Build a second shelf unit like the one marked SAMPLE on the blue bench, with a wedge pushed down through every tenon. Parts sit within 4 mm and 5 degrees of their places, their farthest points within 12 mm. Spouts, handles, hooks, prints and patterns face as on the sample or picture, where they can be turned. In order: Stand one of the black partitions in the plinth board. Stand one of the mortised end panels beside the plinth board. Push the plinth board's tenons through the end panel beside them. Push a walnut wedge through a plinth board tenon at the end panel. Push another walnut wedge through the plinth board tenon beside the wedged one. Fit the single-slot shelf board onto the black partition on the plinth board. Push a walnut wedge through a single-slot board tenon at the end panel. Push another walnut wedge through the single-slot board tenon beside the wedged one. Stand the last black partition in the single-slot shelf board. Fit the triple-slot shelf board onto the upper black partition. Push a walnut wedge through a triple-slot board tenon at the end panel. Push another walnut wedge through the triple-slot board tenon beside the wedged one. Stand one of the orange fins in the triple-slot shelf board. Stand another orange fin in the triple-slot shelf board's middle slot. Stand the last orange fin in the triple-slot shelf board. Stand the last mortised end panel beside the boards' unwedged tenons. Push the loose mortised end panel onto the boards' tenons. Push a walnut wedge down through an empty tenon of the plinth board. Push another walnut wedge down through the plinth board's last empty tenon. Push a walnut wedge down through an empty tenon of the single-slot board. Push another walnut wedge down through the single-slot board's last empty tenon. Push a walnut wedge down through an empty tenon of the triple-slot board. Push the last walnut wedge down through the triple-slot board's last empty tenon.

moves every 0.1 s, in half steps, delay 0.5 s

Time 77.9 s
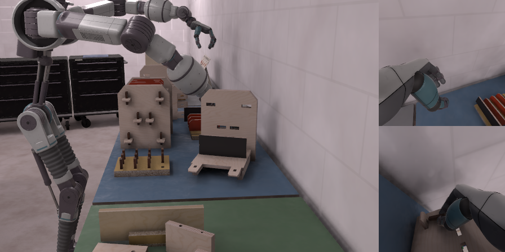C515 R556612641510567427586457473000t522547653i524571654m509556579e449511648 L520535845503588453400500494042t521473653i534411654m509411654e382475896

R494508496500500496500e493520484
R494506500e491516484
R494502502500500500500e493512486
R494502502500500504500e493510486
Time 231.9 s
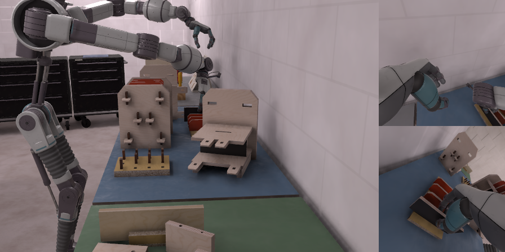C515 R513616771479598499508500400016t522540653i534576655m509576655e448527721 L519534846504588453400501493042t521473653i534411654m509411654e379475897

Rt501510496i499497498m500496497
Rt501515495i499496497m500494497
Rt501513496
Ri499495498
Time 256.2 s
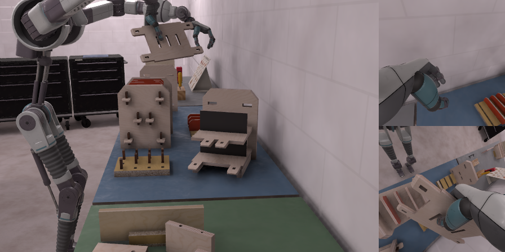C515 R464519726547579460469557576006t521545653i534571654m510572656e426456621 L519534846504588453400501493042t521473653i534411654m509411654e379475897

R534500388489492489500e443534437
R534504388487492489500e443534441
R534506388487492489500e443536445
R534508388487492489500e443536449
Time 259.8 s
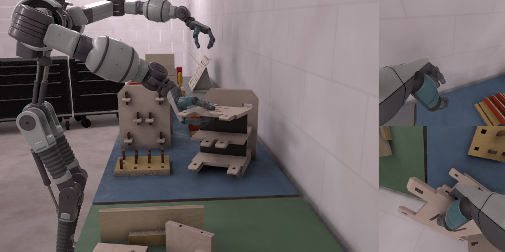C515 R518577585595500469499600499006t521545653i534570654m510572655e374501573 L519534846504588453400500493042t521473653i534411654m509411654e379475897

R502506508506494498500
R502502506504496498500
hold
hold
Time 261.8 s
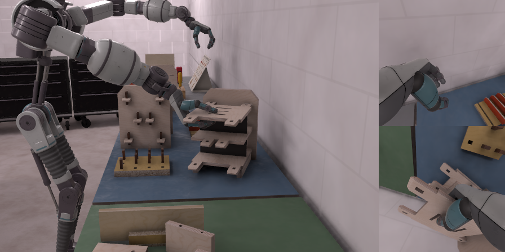C515 R521581595598501478501600507006t522545653i534571654m510572655e376502574 L519534846504588453400500493042t521473653i534411654m509411654e380475897

R510494533
R509496528
R509496526
R505496518
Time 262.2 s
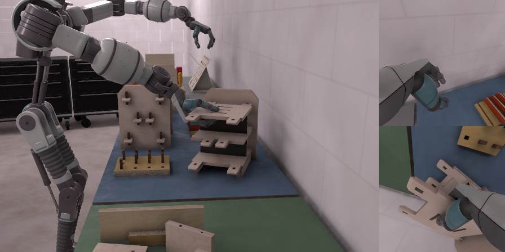C515 R523581600598500478501600507006t522545653i534571654m510572655e380501576 L519534846504588453400500493042t521473653i534411654m509411654e380475897

hold
hold
hold
R498500502
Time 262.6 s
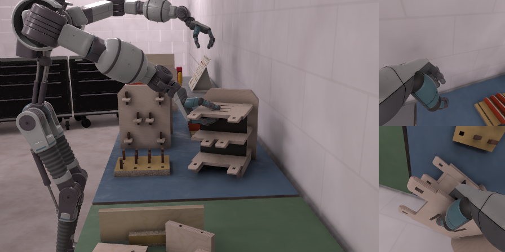C515 R524581605598501478501600506006t522545653i534571654m510572655e384500577 L519534846504588453400500493042t521473653i534411654m509411654e379475897

R498504500500500500500t506524491i498489496m498485493
Rt502508498i499496499m499495498
Rt500499500i499500500m500501500
Ri500501500
Rt500499500
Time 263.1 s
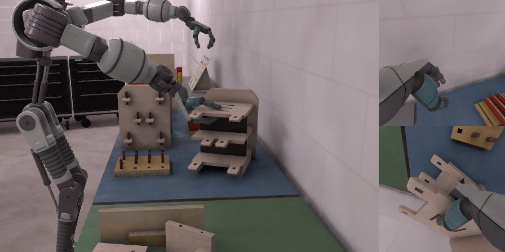C515 R525581607598501478501600506006t522545653i534571654m510572655e385500578 L519534846504588453400500493042t521473653i534411654m509411654e379475897

Ri500500499m500500499
Rt500497499i500502499m500502499
Rt500493499i499506499m500506499
Rt500492500i500510500m499509500
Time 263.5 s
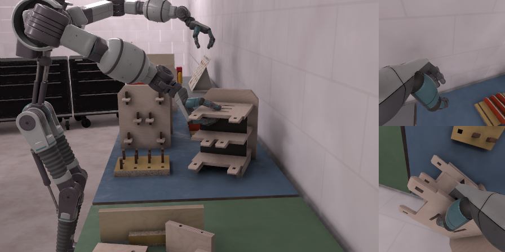C515 R525582607598501478501600506009t522543654i534572655m510574655e385501578 L519534846504588453400500493042t521473653i534411654m509411654e379475897

Rt499494500i500506500m499505500
Ri500502501
Rm500499500
R498500500
R484500503
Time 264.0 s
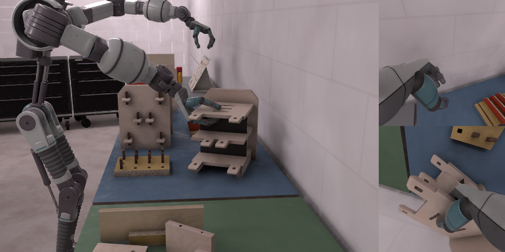C515 R525582607598501478501600506015t522540653i534575654m510577654e385501578 L519534846504588453400500493042t521473653i534411654m509411654e379475897

R468500504
R446498495
R433498487
R421498476
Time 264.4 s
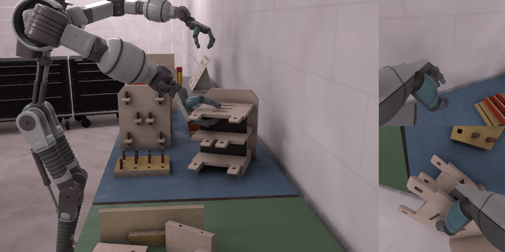C515 R525582607598501478501600506027t521534653i534581655m509582655e385501578 L519534846504588453400500493042t521473653i534411654m509411654e380475897

R417500474
R415498474
R419500476
R433502483504504496500
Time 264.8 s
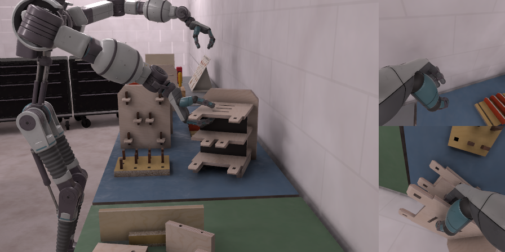C515 R517582607598501478501600506026t521534653i534581655m509582655e380501576 L519535846504588453400500493042t521473653i534411654m509411654e379475897

R450506489510510495500
R472508497510510497500
R490506497508506498500
R498504500504502498500
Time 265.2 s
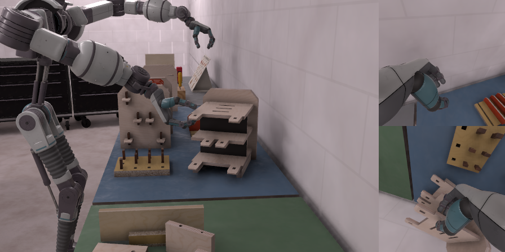C515 R500581602598501478501600507026t521534653i534581655m509582655e363503570 L519534846504588453400501493042t521473653i534411654m509411654e379475897

hold
hold
hold
Rt500499501i500503501m500499499
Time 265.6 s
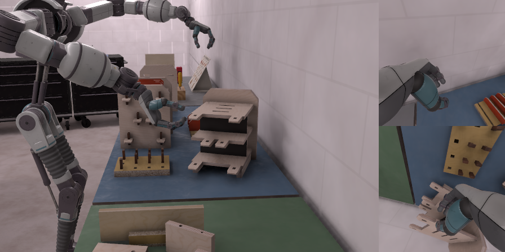C515 R491582600596500473504599512026t521534653i534581655m509582655e352504568 L518534846504588453400501493042t521473653i534411654m509411654e379475897

Rt500489503i498515503m499490493
Rt500472503i495530503m498475471
Rt500460499i492539498m499474451
Rt501466497i494532495m500486455
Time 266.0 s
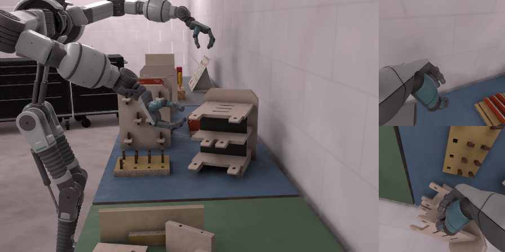C515 R491583600596499472504599513026t521534653i534581655m509582655e352504568 L519534846504588453400500493042t521473653i534411654m509411654e380475897

Rt501478496i493518495m501499472
Ri495507497m501500487
Rt500496499m501500494
hold
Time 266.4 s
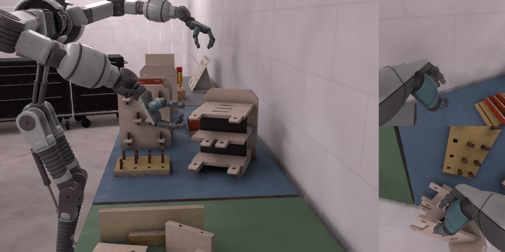C515 R491583600596499472504599513047t521515656i531605659m507561634e352504568 L519534846504588453400500493042t521473653i534411654m509411654e379475897

R498500500502502500500t499506501i499492502
R484504499506506496500t500510502i500489502
R470508498514512495500t500512501i500487501
R452514498522518491500t500511500i500489500
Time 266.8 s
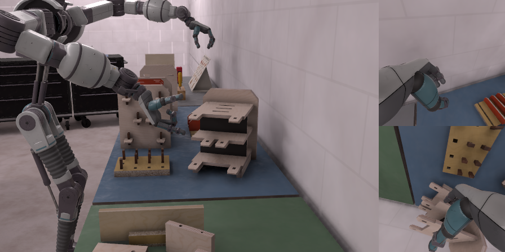C515 R491583600596499472504599513084t522487652i522629653m508554595e352504568 L519534846504588453400501493042t521473653i534411654m509411654e379475897

R442516497527524489500t500507500i500490500
R438518497529526487500i500490500
R442518499531526488500t500502498i500489500
R444518497531526488500t500505499i500489500
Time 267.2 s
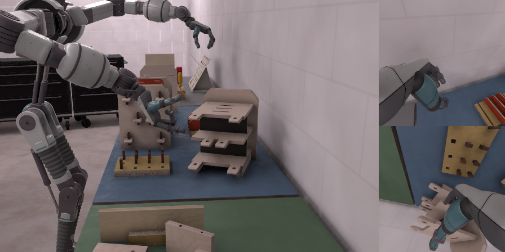C515 R489583600595499470506599516074t521493653i522620655m509554593e352504568 L519534846504588453400500493042t521473653i534411654m509411654e379475897

R446518497531526488500t500508500i500489500
R448516497529526487500t499510500i500489500
R450516499531526488500t500511500i501489500e478494501
R454516498531526488500t500511500i501489500
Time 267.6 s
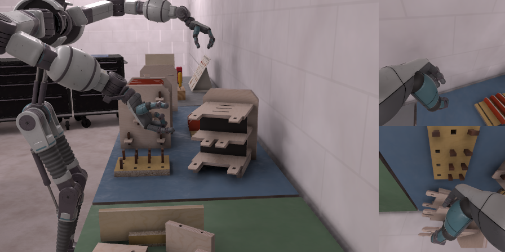C515 R476587599588499452519592534056t522502653i522604654m509554593e343504567 L519534846504588453400501493042t521473653i534411654m509411654e379475897

R456516498531526488500t500511500i501489500
R458514496529526487500t500511500i501494500e484494499
R460514498529524487500t500510500i501496500e486494499
R462514498531524488500t500510500i500497500
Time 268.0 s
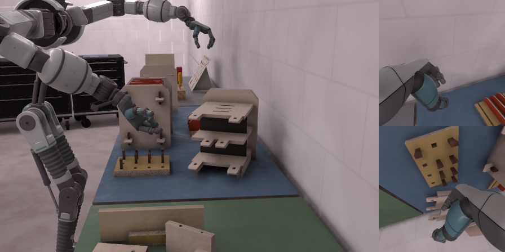C515 R466590598579503439533583546041t521512653i522592655m509554593e339505567 L519534846504588453400501493042t521473653i534411654m509411654e379475897

R464514496531526488500t500511500i500497500
R466514496531526488500t500502500i500497500m500500499e498492502
R470514498529526487500t501510498i502487497m500500497e500494500
R472514499529526489500t500501500i500500501m499500500
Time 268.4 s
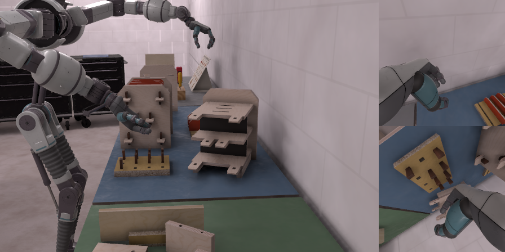C515 R457593597567510427549568554022t521525653i523581655m509554593e335504567 L519534846504588453400501493042t521473653i534411654m509411654e379475897

R474510497531526488500t500503501i500503501m500500501
R474514495531526488500t500505499i500498499m500500501e496492500
R476514495531526488500t500502500i500502500e498492500
R480516497531526490500
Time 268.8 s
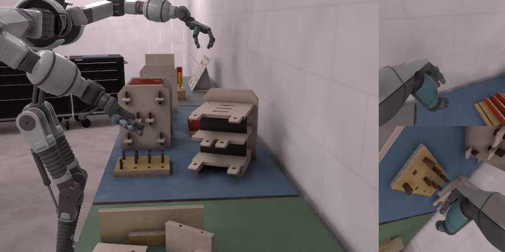C515 R449597596555522419564551557011t521534653i524577655m509554593e333503567 L519534846504588453400501493042t521473653i534411654m509411654e380475897

R482514497529526487500i499505501
R484516497529526487500
R484516497531526488500
R486516495531526488500e500496500
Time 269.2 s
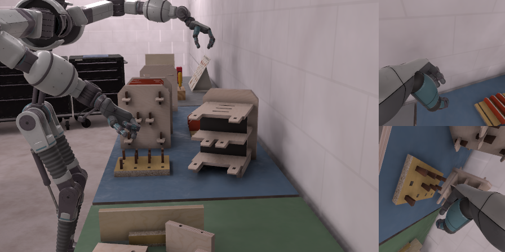C515 R443600595542535416578533553003t522540653i524573654m509554593e331502567 L519534846504588453400501493042t521473653i534411654m509411654e380475897

R488516495529526487500e506496500
R490518497529524489500e504496500
R492520498531524490500
R494516496531526488500
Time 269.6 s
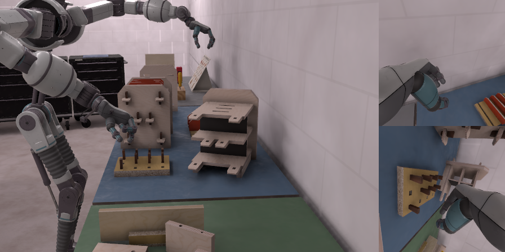C515 R439604595530549418589516542006t522539653i523577655m509554593e331502567 L519534846504588453400500493042t521473653i534411654m509411654e379475897

R496516496529526487500
R496518496527524489500
R500518496522518491500e514496501
R500520498514512493500
